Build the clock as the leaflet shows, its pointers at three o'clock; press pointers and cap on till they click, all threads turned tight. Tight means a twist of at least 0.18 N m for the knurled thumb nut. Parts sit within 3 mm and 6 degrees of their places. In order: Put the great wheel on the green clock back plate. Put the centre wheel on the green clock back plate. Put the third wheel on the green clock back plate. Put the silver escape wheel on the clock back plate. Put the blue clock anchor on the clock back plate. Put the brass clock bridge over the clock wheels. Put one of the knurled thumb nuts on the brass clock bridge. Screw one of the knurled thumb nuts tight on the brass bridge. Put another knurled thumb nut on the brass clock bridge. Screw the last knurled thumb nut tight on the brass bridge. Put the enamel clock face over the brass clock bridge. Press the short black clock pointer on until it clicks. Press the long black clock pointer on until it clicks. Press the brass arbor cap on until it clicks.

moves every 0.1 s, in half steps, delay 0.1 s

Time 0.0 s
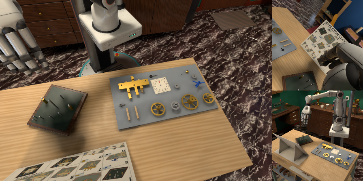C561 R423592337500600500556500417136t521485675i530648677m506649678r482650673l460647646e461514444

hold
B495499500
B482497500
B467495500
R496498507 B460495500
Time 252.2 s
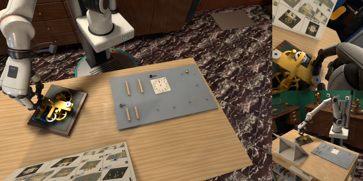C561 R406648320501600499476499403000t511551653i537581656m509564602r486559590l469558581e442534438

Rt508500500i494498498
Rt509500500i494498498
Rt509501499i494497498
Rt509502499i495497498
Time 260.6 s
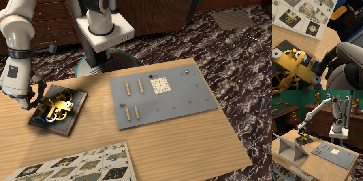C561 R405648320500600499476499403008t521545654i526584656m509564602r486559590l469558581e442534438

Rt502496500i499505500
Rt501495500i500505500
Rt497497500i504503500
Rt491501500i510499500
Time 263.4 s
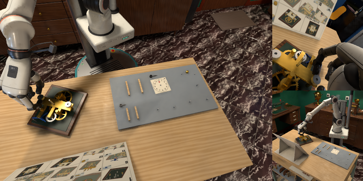C561 R405648320501600499476499403004t508548654i539582656m509564602r486559590l469558581e442534438

Rt505507499i496494499
Rt505503500i497495499
Ri497497498
Rt506501499i496497498
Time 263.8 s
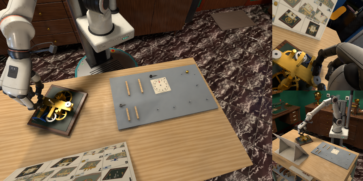C561 R406648320500600499476499403000t510551654i537581656m509564602r486559590l469558581e442534438

Rt507501499i495498498
Rt509500499i495498498
Rt509501499i494498498
Rt509502499i494497498
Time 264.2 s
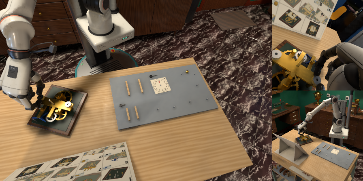C561 R405648320500600499476499403006t516547654i531584656m509564602r486559590l469558581e442534438

Rt508503498
Rt507504498i498496498
Rt504498500i499502500
Rt502495500i499505500
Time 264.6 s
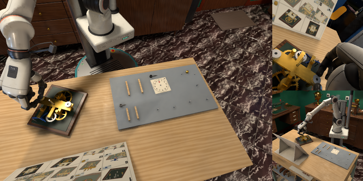C561 R405648320500600499476499403008t521545654i526584656m509564602r486559590l469558581e442534438

Rt501495500i501505500
Rt495498500i505502500
Rt489502500i510498500
Rt487505500i513495500
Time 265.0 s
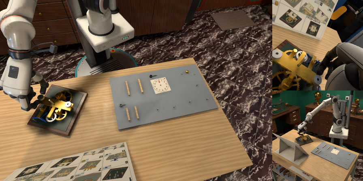C561 R406648320500600499476499403014t517541654i531589656m509564602r486559590l469558581e443534438

Rt490506500i509494500
Rt496506500i503495500
Rt502506499i499495499
Rt505507499i497494499
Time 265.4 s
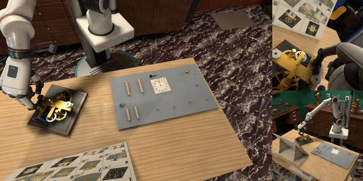C561 R405648320501600499476499403002t508549654i539581656m509564602r486559590l469558581e442534438

Rt505504500
Rt504502500i496496499
Rt505502499i496497498
Rt506501499i495498498
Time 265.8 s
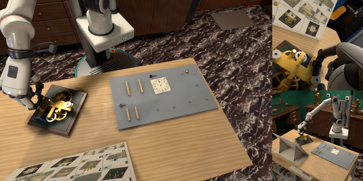C561 R406648320500600499476499403000t510551654i537581657m509564602r486559590l469558581e442534438

Rt508500499i495498498
Rt509501499i494498498
Rt510502499i495497498
Rt509503498i495497498
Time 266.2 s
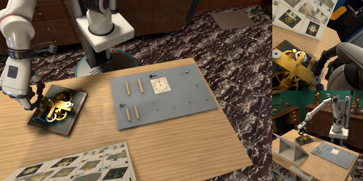C561 R405648320500600499476499403006t517546654i529584657m509564602r486559590l469558581e442534438

Rt508503498
Rt505498500i498501500
Rt503496500i500504500
Rt502495500i500505500
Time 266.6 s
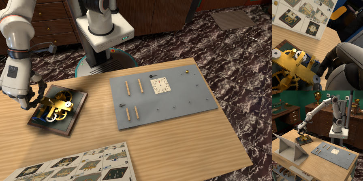C561 R406648320501600499476499403011t523543654i526586657m509564602r486559590l469558581e442534438

Rt497497500i503503500
Rt491500500i508500500
Rt487504500i512496500
Rt488506500i511494500
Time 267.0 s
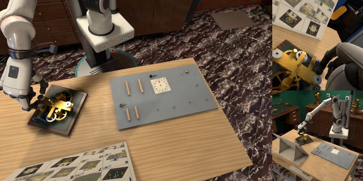C561 R406648320500600499476499403012t514542654i535588657m509564602r486559590l469558581e443534438

Rt494506500i506494500
Rt500506499i500495499
Rt504507499i497495499
Rt505506499i496494498
